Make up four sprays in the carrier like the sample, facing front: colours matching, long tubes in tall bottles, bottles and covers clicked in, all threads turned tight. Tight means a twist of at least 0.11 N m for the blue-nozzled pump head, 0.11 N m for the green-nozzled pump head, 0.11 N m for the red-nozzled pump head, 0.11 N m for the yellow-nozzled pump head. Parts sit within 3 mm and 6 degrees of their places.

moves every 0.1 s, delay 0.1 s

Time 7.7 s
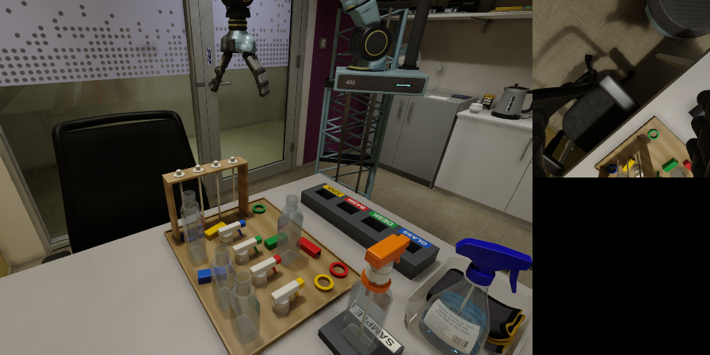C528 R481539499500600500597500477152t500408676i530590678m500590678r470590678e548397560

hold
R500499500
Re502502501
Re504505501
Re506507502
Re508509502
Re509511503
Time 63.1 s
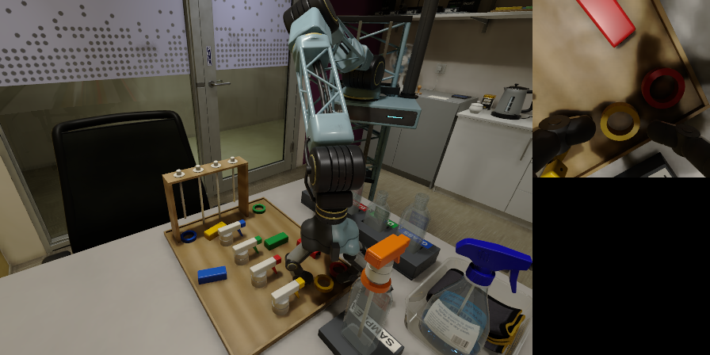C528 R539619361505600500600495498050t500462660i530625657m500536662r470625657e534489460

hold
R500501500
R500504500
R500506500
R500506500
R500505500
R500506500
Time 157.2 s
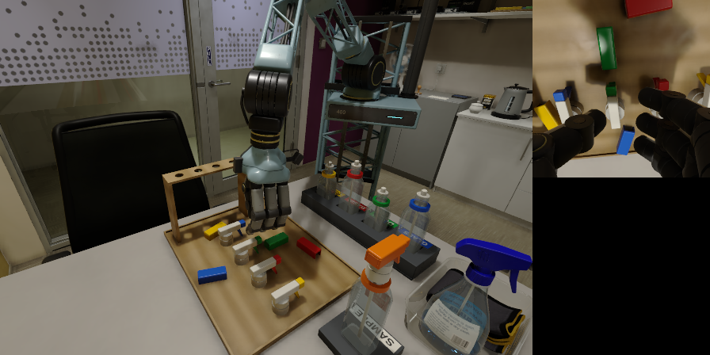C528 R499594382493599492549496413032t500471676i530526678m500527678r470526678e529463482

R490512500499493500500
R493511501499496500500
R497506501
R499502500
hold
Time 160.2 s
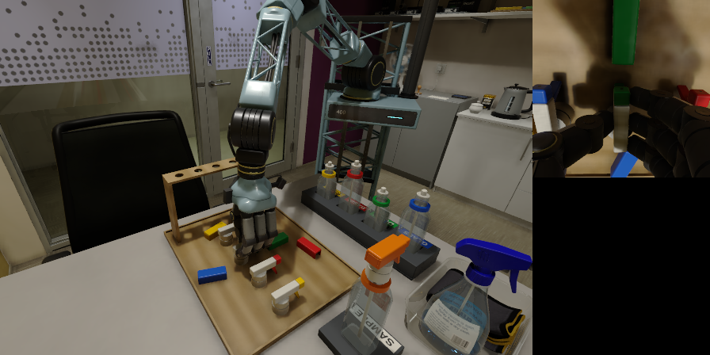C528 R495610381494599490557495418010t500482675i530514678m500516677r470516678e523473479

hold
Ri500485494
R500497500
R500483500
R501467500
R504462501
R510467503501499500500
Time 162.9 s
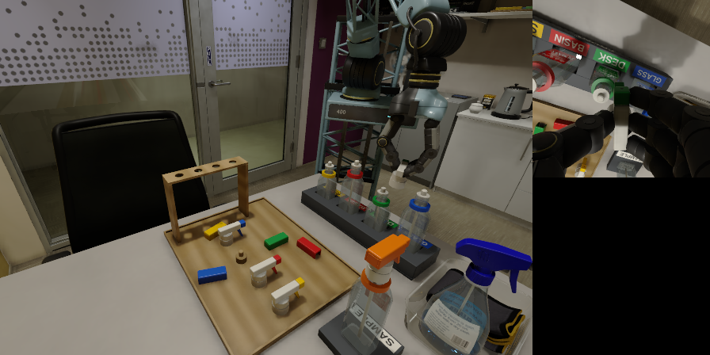C528 R589566403498599489582495442010t500482675i530514678m500516677r470517678e568425498

R498500501
R489503510503502495500
R481507517506503491500
R481510510510503489500
R489512498513501489500
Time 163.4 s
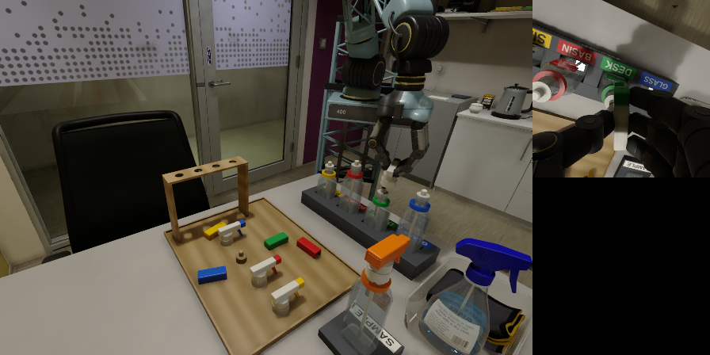C528 R583568407507600497579492439010t500482675i530514678m500516677r470517678e558428499

R495512492511500491500
R496511495507500495500
R498507499503500498500
R501505500
R501503501
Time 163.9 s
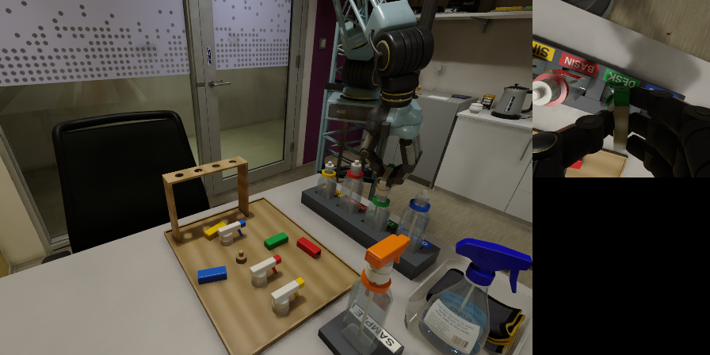C528 R582573405516598509578493438010t500482675i530514678m500516677r470517678e550437491

R503501504499500501500
R505502507493500505500
R507503509486500510500
R507503510484500513500
R506503509485500512500
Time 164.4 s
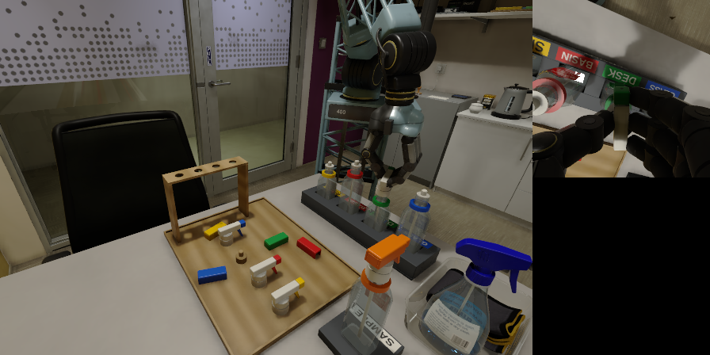C528 R584574408504600493579492439010t500482675i530514678m500516677r470516678e560429497

R503502505491500507500
R501500503
hold
Rt500522490
hold
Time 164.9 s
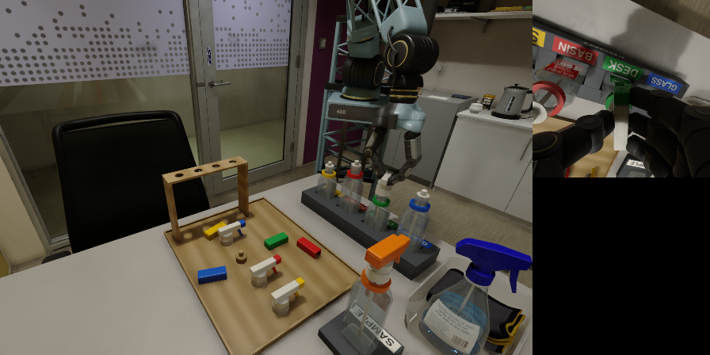C528 R585575409499599485580492440010t500482675i530514678m500516677r470517678e567424499

hold
R500503500
R500506500
R500506500
hold
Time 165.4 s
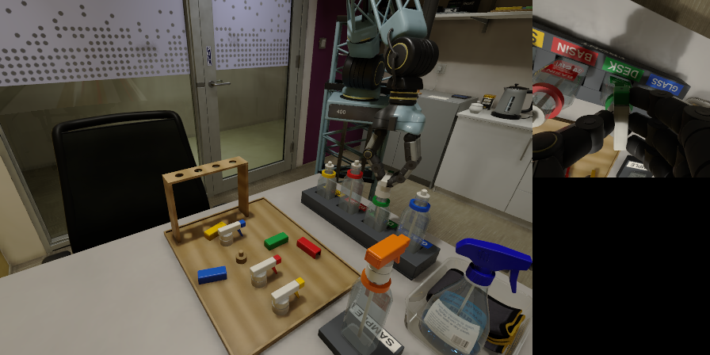C528 R585577409499599485580492440010t500482675i530514678m500516677r470517678e567425498

R499500501
R500501501500501500500
R500500500500507500500
R501500499500514500500
R503500498500522500500
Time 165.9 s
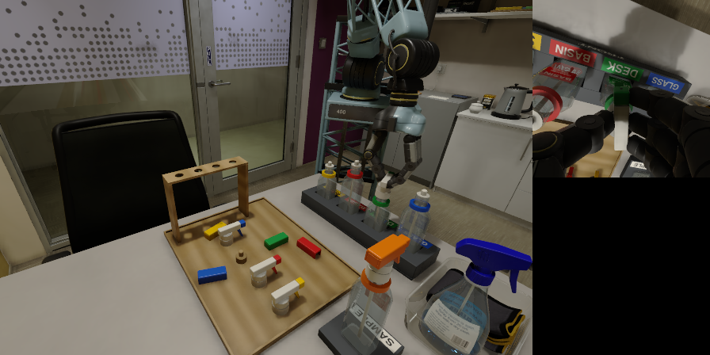C528 R585577409497599485574492433010t500482675i530514678m500516677r470517678e570425497

R503500497500530500500e521497492
R503500496500536500500
R503500495500540500500
R503500493500544501500i500483492r500485494
R502500493500546501500
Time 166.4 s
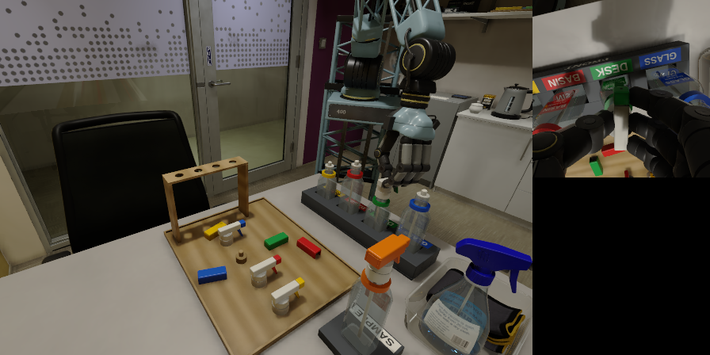C528 R587577406489599490518492402010t500482675i530514678m500516677r470517678e582424492

R500500492500547501500
R499500492500547500500e516507485
R497500493500547500500e512508485
R496500493500546500500e511508486
R496500495500540501500
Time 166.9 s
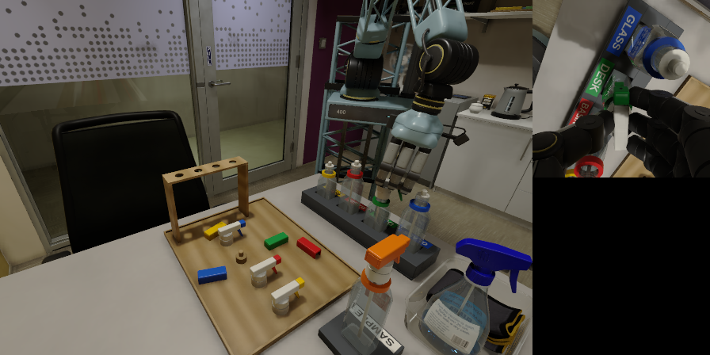C528 R586577402485599502438492422010t500482675i530514678m500516677r470517678e591428484

R496500496500532501500
R498500498500520500500
R499500499500508500500
hold
hold
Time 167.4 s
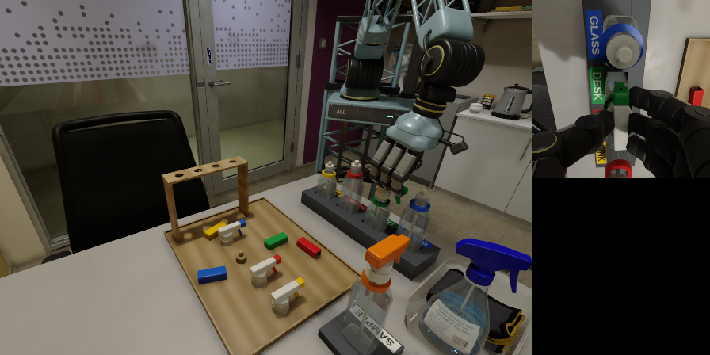C528 R585577401486599507416492446010t500482675i530514678m500516677r470517678e594429481

Rt500513495i500490496m500492498r500491497
R501499499499500499500t500502499i500498499m500499499r500498499
R502500495498499496500t500499500i500501500m500501500r500501500
R502501490496498493500
R502502487495498491500t500499500m500501500r500501500
R501502487496498491500i500501500r500502500
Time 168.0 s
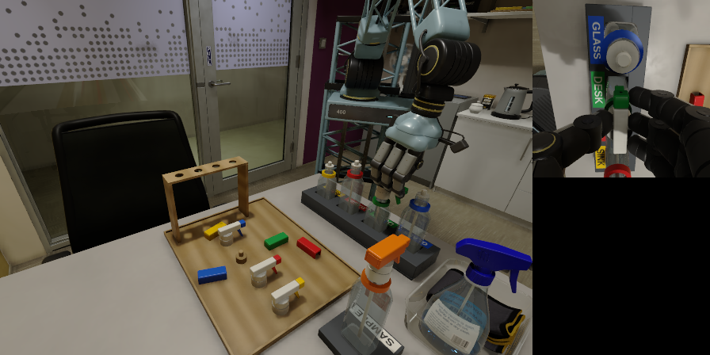C528 R586578399492600503417495444014t500479676i530516678m500517678r470518678e589430481

R496501487497499494500t500497499i500504499m500504500r500505500
R490500487t500492500i500510500m500508500r500508500
R485500487t500486500i500513500m500511500r500510500
R480500488500500499500t500482500i500514501m500513500r500512500
R475501491t500480499i500513500m500513500r500512500
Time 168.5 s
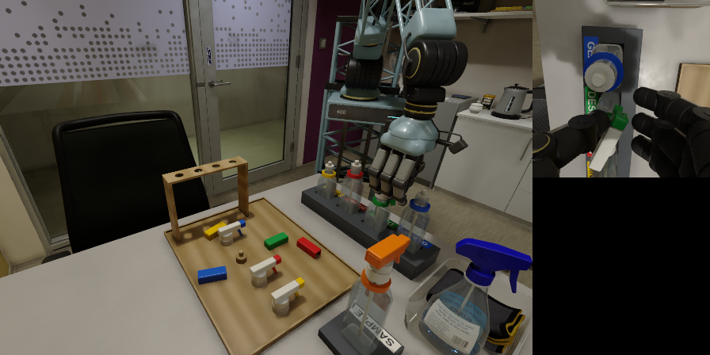C528 R582578392499600500417500444032t500470676i530526678m500526678r470527678e583433479

R471500495t500481499i500511500m500511500r500510500
R471500503t500485499
R472500509
R477500516t500496500
R482500520t500500501
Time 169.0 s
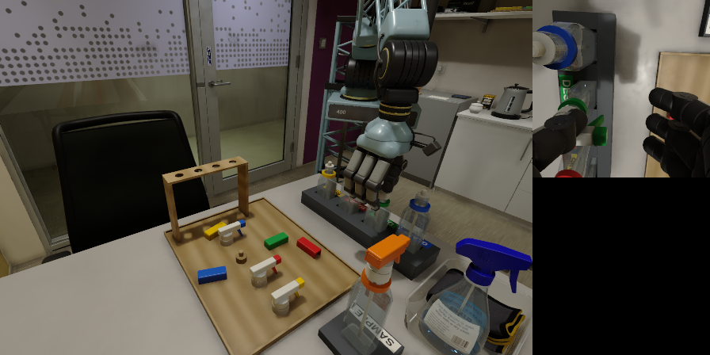C528 R568578392500600500417500444066t500449675i530538678m500538678r470538678e576433480

R489500524t500503500e494491515
R495500525t500505501e496490516
R504500526t500506500
R511500524t500506501
R518500520t500506501
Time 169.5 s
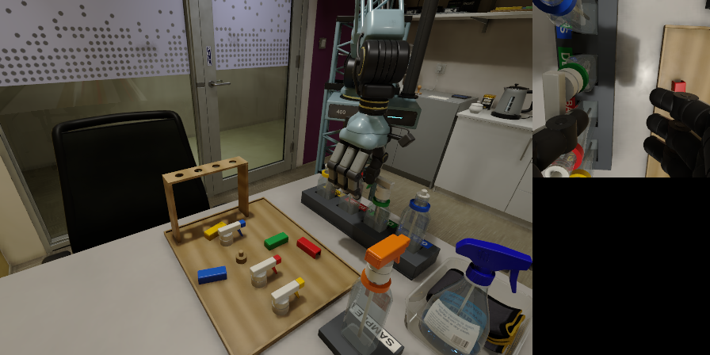C528 R565578405500600500417500444061t500454675i530538678m500538678r470538678e576428488

R522500515t500505501
R526501508
R527500501t500502500
R526500494
R523500488
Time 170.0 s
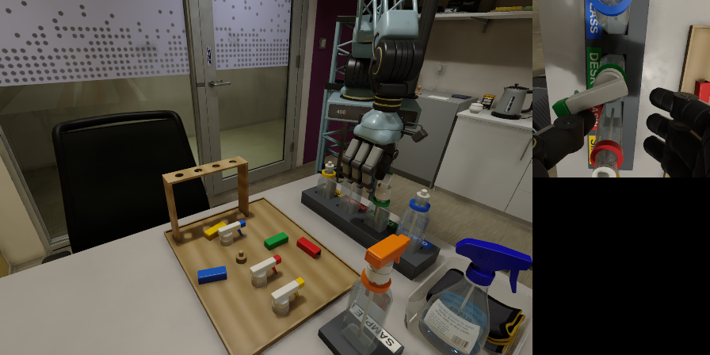C528 R577578410500600500417500444055t500460676i530538678m500538678r470538678e582426489

R519501481
R514501477
R507500474t500499500
R500500473
R492500474
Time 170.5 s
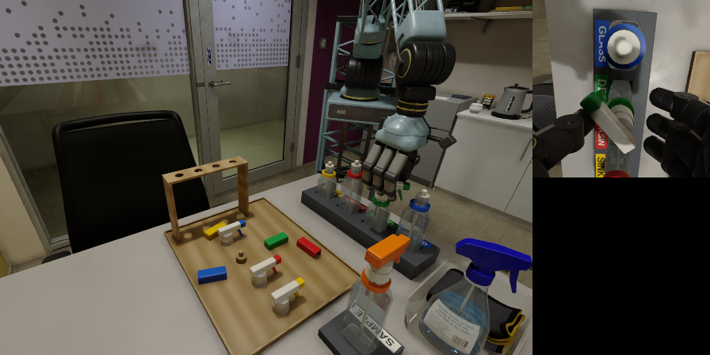C528 R585579399500600500417500443055t500460676i530538678m500538678r470538678e585430482

R486501477
R481500482
R477500487
R474500495
R473500501e485502503
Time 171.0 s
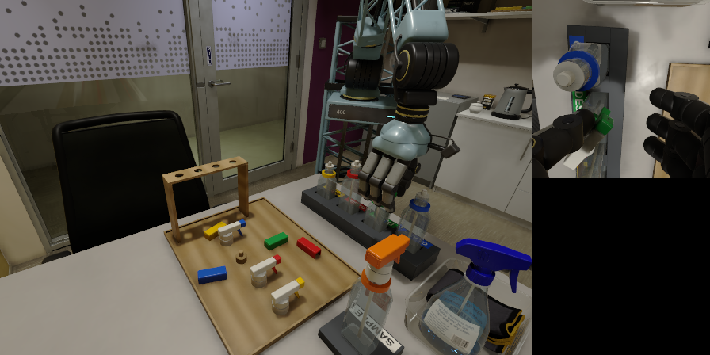C528 R576579389500600500417500444056t500459676i530538678m500538678r470538678e580435477

R474500509e485499507
R477500515t500499500
R483500521
R488500524
R495500526
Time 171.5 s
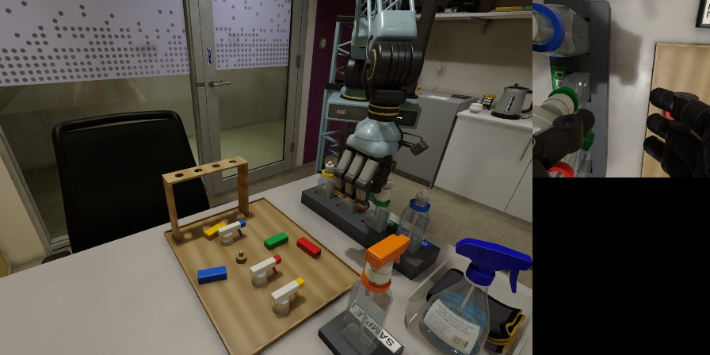C528 R564579395500600500417500444056t500458676i530538678m500538678r470538678e574433482

R502500527
R510500525
R515500522
R521500517
R524500511
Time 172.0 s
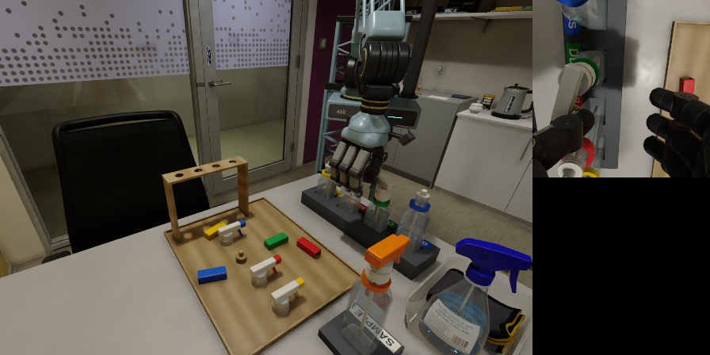C528 R568579408500600500417500444056t500458676i530538678m500538678r470538678e578427489

R523500505
R520500500
R515500497
R512500496
R508500496
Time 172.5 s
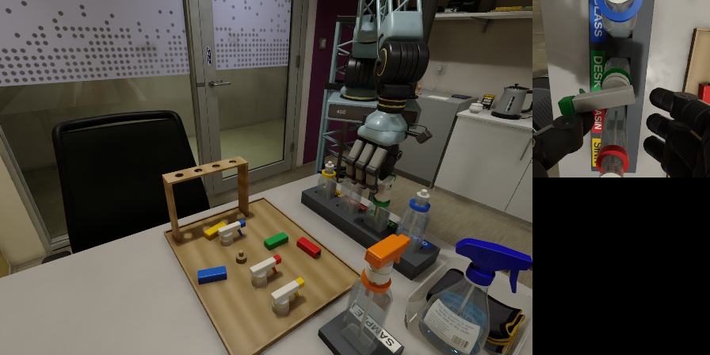C528 R578579410500600500417500444056t500459676i530538678m500538678r470538678e583426489

R505500497
R503500498t500499500
hold
R502500499
Rt500498500
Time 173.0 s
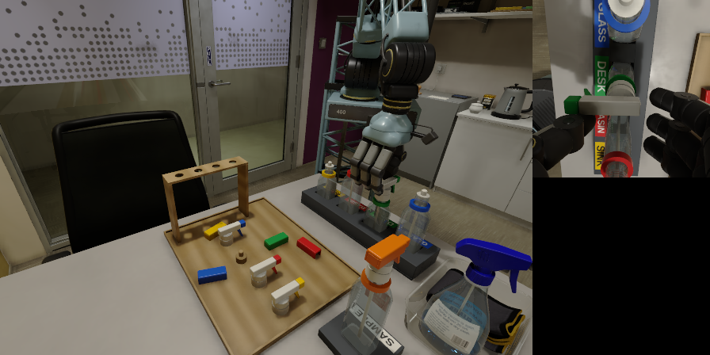C528 R579579409500600500418500443055t500460676i530538678m500538678r470538678e583426489

R501498500
R498488503t500497500
R494478505500499500500
R486480499500493501500
R477491487500486501500t500501500i500498500m500499500r500498500
R467503472501478501500t500505500i500495500m500495500r500495500e474516484
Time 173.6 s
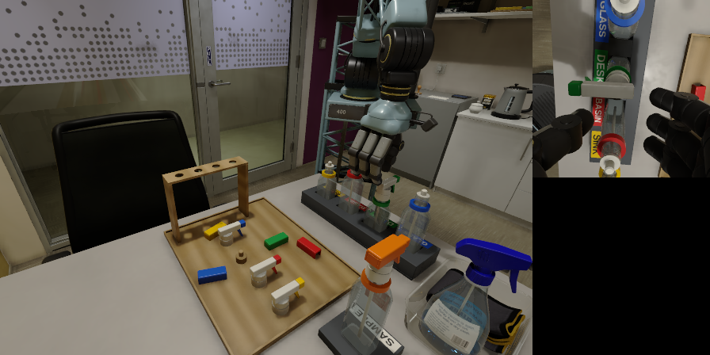C528 R574572408499600500424499435057t500458676i530538678m500538678r470538678e581424492

R461509463501473502500t500509500i500492500m500492500r500492500
R457514459501470502500t500512500i500490500m500489500r500490500
R459516457500469502500t500510500i500495500m500496500r500495500
R458517457499469502500t500504500i500495500m500496500r500495500
R458517458499469503500t500499500i500499500m500500501r500499500
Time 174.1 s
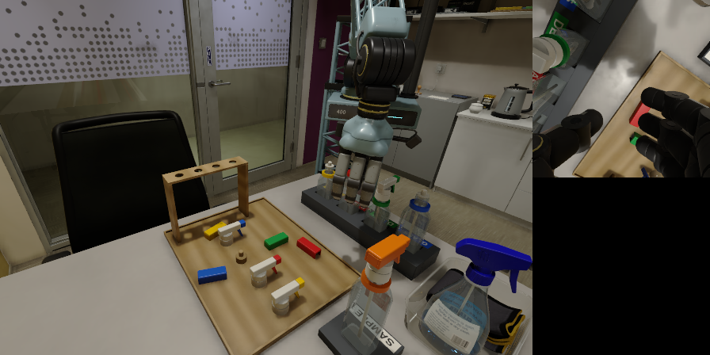C528 R553579386496600500468499405036t500469676i530529678m500529678r470529678e564440478

R459517457498469503500t500505498i500496499m500496499r500496499
R459517457498469502500t500501500i500499500m500499500r500499500
R459518457498469502500t500504499i500498499m500498499r500498499e467543481
R459519457498469502500t500512497i500494499m500493499r500494499e468546482
R460520458497470502500t500499501i500500501m500500501r500500501e471547483
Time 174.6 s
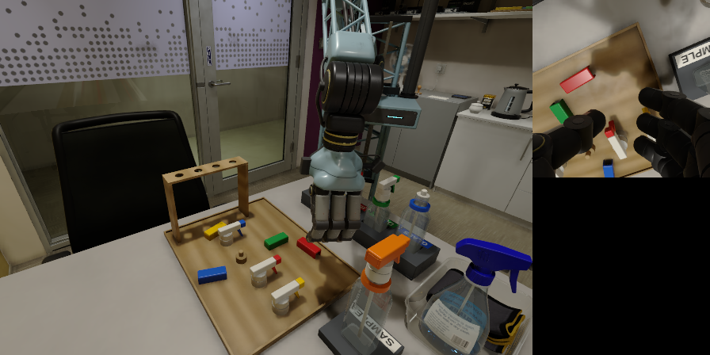C528 R531588363494600496524498403030t500473674i530526677m500526677r470525677e548462466

R462522460497472502500t500502500i500499500m500499500r500499500e477548483
R470523469497477502500t500495502i500503501m500503501r500503501e481543486
R480522478497484502500
R491512488498492501500
hold
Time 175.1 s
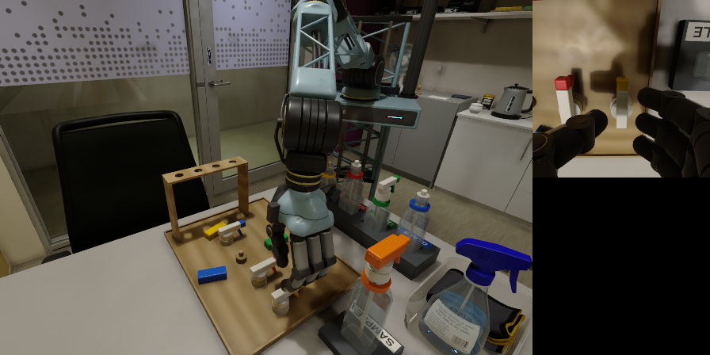C528 R518599349494599491557496418031t500472675i530526678m500526678r470526678e539482459

R501499499
hold
R501503500
R501515500
R500527500499499500500
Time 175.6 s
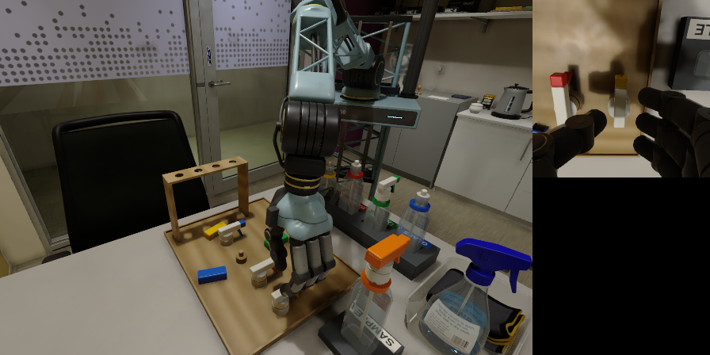C528 R518601349494599491557496418031t500472676i530526678m500526678r470526678e539483459

R500528500
R500520500
R500509500
hold
hold
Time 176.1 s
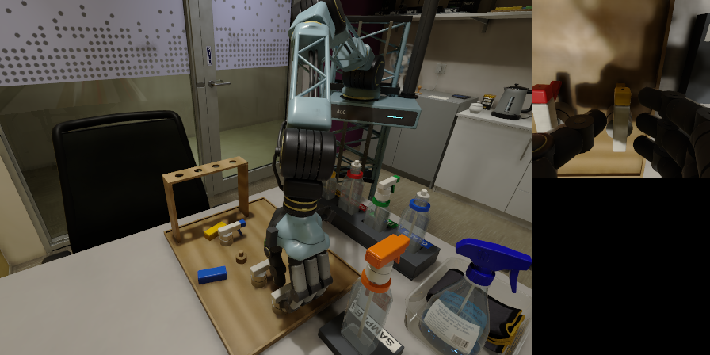C528 R518610349494599490557495418031t500472676i530526678m500526678r470526678e538488457

Rt500501500i500499500m500498500r500498500
Rt500504500i500495500m500495500r500495500
hold
Rt500504500i500495500m500495500r500495500
Rt500504500i500495500m500495500r500495500
Rt500504500i500495500m500495500r500495500
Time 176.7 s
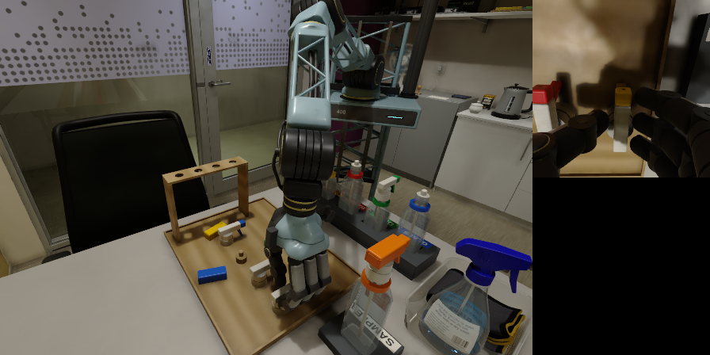C528 R518610349494599490557495418022t500476676i530521678m500521678r470521678e538488457

Rt500504500i500495500m500495500r500495500
Rt500504500i500495500m500495500r500495500
Rt500504500i500495500m500495500r500495500
Rt500499500i500499500m500499500r500500499
R500500500t500509497i500496498m500495498r500495498
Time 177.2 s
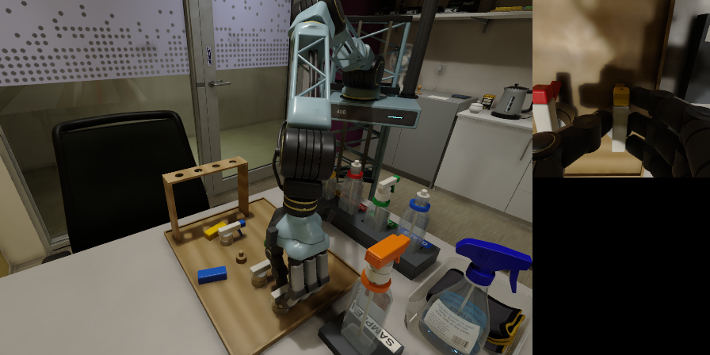C528 R518610348494599490557495418013t500479676i530516679m500516679r470516679e538488457

Rt500518492i500491496m500491496r500491496
Rt500526487i500487494m500487494r500486494
Rt500525488r500487495
Ri500487495m500486495r500486495
hold
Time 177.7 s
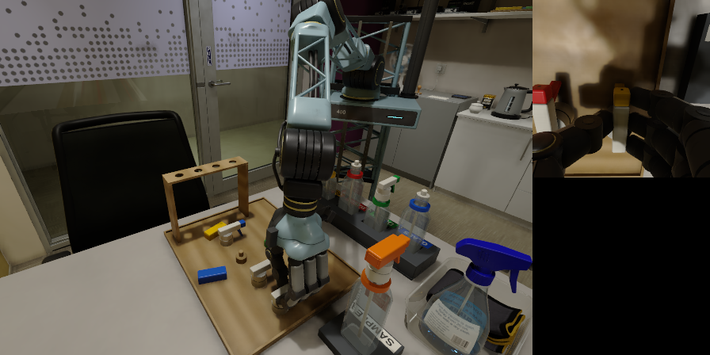C528 R518610348494599489557495418010t500481675i530515677m500515678r470515678e538488457

hold
hold
hold
R500499501
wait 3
R500482501
R500465502
R502458506
R506466512501499500500
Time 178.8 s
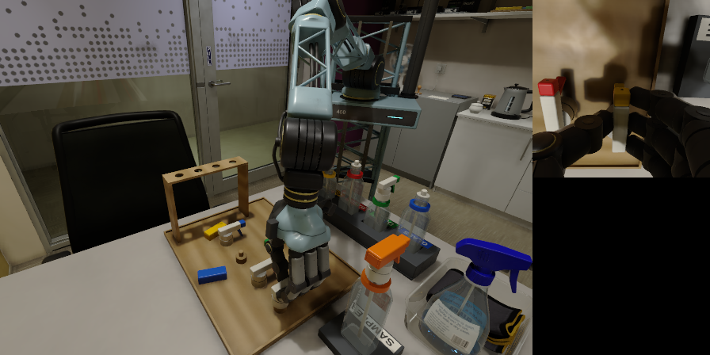C528 R518600349494599489557495418010t500481675i530515677m500515678r470515678e539480460

R513469525501497500500
R520467540500496500500e500451533
R524466550500495500500
R526470553501494499500
R527474554501494499500
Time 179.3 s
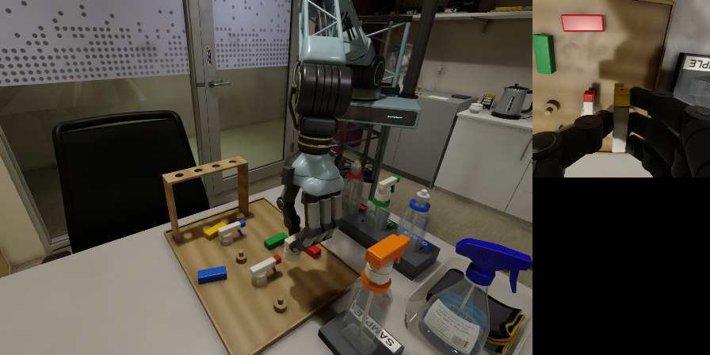C528 R526584367494599489563495422010t500481675i530515677m500515678r470515678e541455477

R528476556501494499500
R528478557501494500500
R529481557501494499500e514462542
R530484558501494499500e515465543
R529487559501494499500e518468542
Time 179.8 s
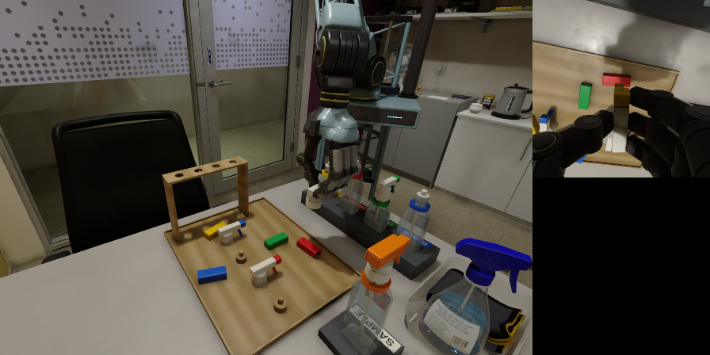C528 R541572397495599488571495430010t500481675i530515677m500515678r470515678e549433500

R529489559501494499500e522470541
R529490559501494499500e524471541
R529491559501494499500e527473540
R529493557501494499500e529476539
R526495550501495499500e528481534
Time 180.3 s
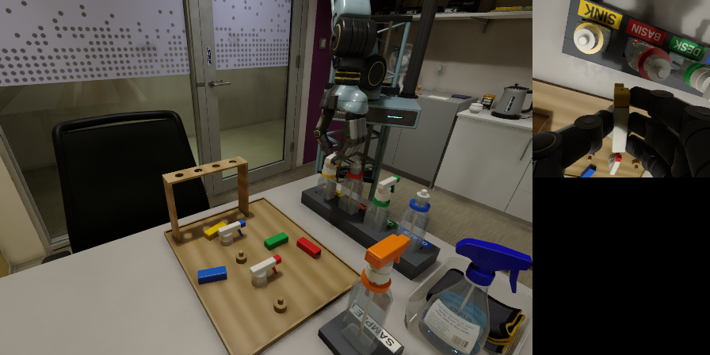C528 R555567428497599488578495438010t500481675i530515677m500515678r470515678e563417522

R521496540501496499500e524486526
R512498523501497499500
hold
hold
R499500499501500500500
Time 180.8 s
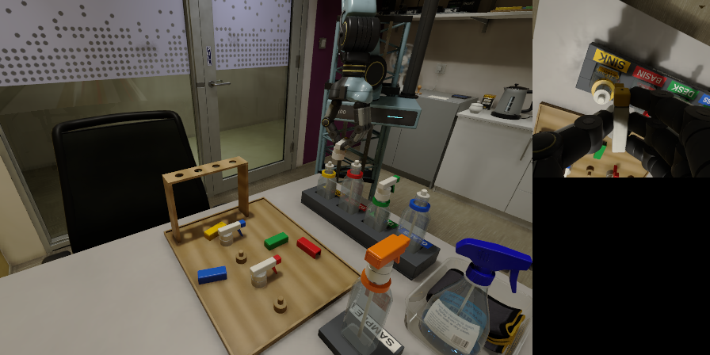C528 R562566442498599488581495442010t500481675i530515677m500515678r470515678e570413530

hold
hold
hold
hold
R491504509503500494500e488504502
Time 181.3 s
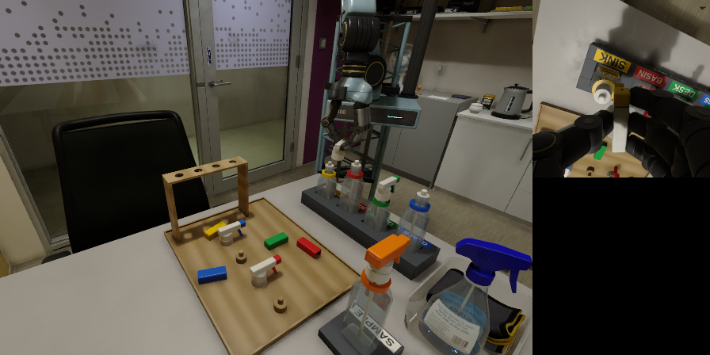C528 R562566442497599489581496442010t500481675i530515677m500515678r470515678e570413530

R482509516506500489500e471510502
R481512510510500487500e457518492
R488512498513500488500
R495512492511500492500
R497510494507500495500
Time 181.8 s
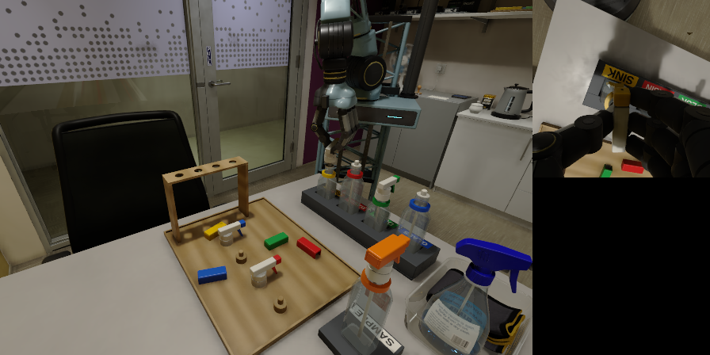C528 R556571445515599504580490441010t500481675i530515677m500515678r470515678e551422524

R499507499
R501505500t500523490m500486494r500485494
R502503502
R503501504499500501500
R504502507493500506500
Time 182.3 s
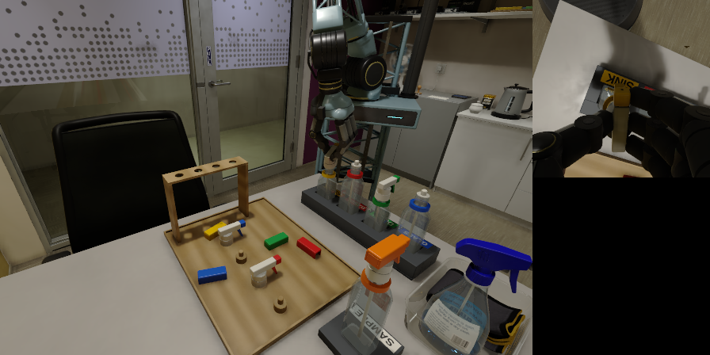C528 R556574445518598508580491441010t500481675i530515677m500514678r470515678e549424522

R506503509486500510500
R507503510484500512500
R505504508486500511500
R504503505491500507500
hold
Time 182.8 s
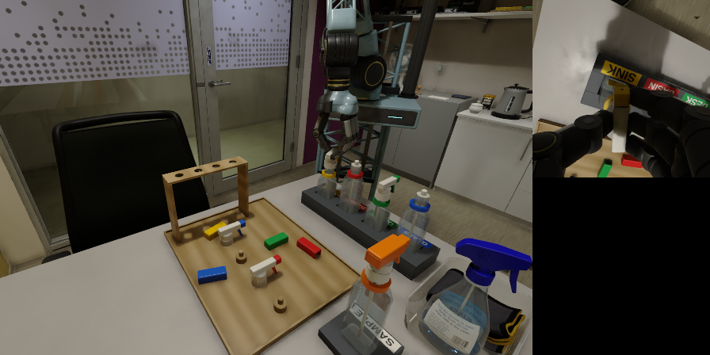C528 R558576448502599486581491443010t500481675i530515678m500514678r470515678e565415528

hold
hold
R500503500
R500506500
R500506500
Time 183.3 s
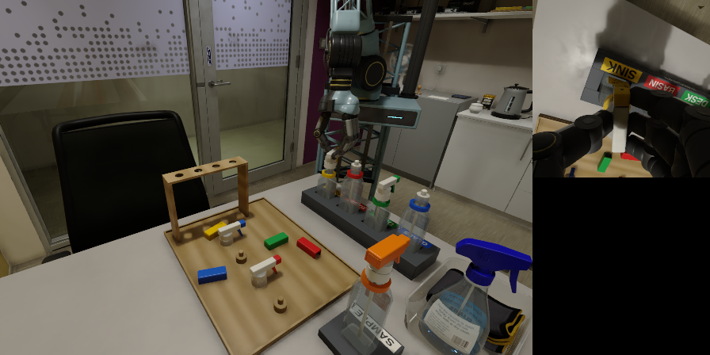C528 R558577449501599485582491443010t500481675i530515678m500514678r470515678e565415527

R500503500
hold
R500501501500501500500
R501501500500507500500
R501501499500514500500
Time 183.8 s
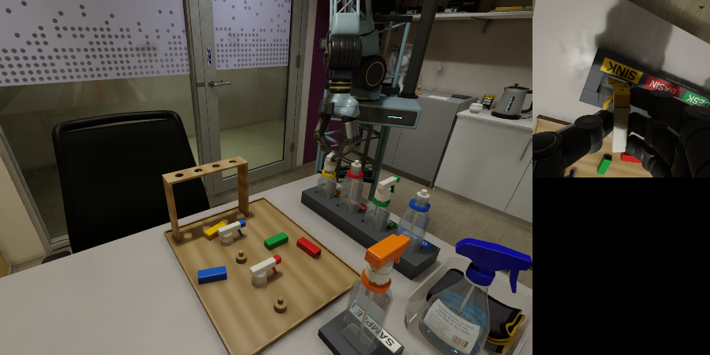C528 R558577448500599485581491442010t500482675i530515677m500515678r470515678e565415526

R502501498500521500500
R503501498500527500500
R503501497500530500500
R503501496500530500500
R502501496500530500500
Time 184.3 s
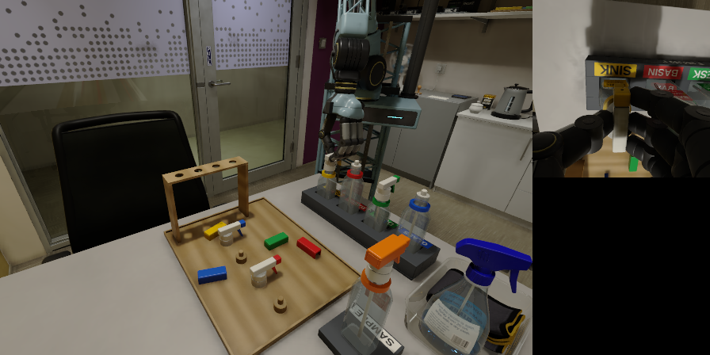C528 R560578447494599486549490414010t500482675i530515678m500515678r470515678e575414521

R501501495500532501500
R501501495500535501500
R500501494500537500500
R499501494500539500500
R498501494500540500500
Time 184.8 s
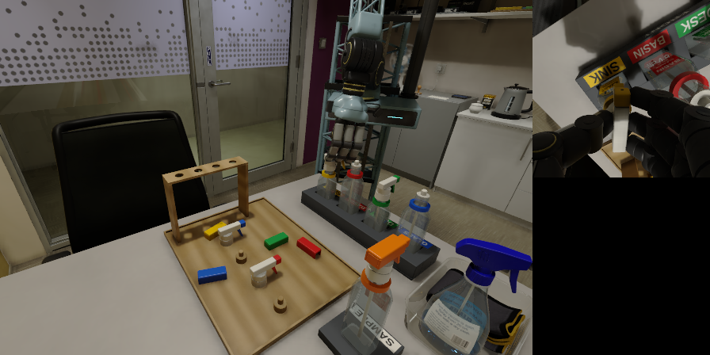C528 R560578444488599492491490401010t500482675i530515678m500515678r470515678e584414513

R497501494501543501500
R496501494501545501500e506506482
R496501495500541501500e503505485
R496501496500533500500e503504488
R497501498500521500500e503503491
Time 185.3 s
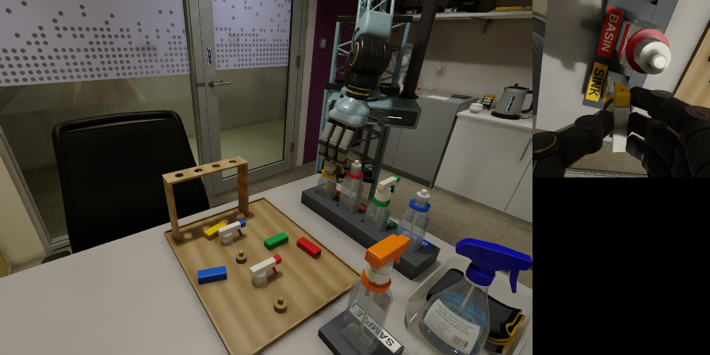C528 R559578441485599502426490433010t500482675i530515677m500515678r470515678e587417506

hold
hold
R500500500t500519491i500490496m500487494r500487494
R501500499t500508497i500496499m500495498r500494498
R501500495499500496500t500499500i500501500m500501500r500501500
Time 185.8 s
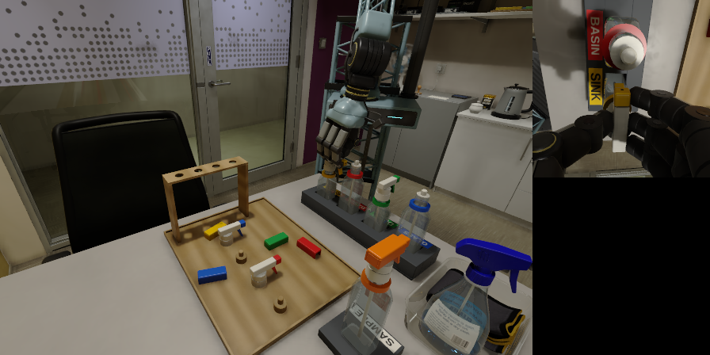C528 R558578440486599504419491443010t500481675i530515678m500515678r470515678e587417505

R502500491497500492500
R502501487496501490500t500499500r500501500
R502501486497501491500i500501500m500501500
R497501486498500494500t500499500i500502500m500503500r500503501
R491501487t500495500i500507500m500508500r500508500
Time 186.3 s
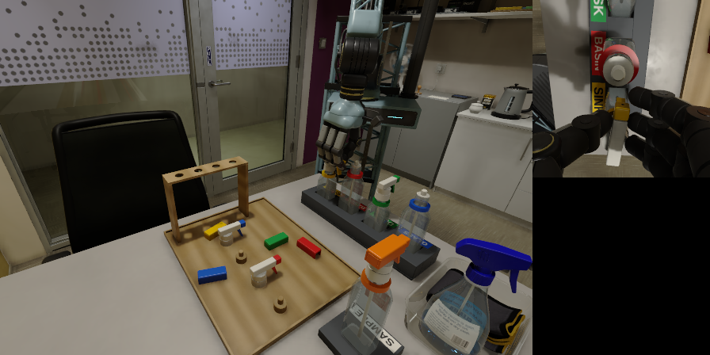C528 R559578435499600501418499443015t500478676i530517678m500517678r470516678e580419504

R485499487499500499500t500489500i500510500m500513500r500511500
R480500488t500484500i500513500m500513500r500513500
R474500490t500481499i500513500m500512500r500513500
R471500495t500479498i500513500m500511500r500512500
R471500503t500483498m500508500r500509500
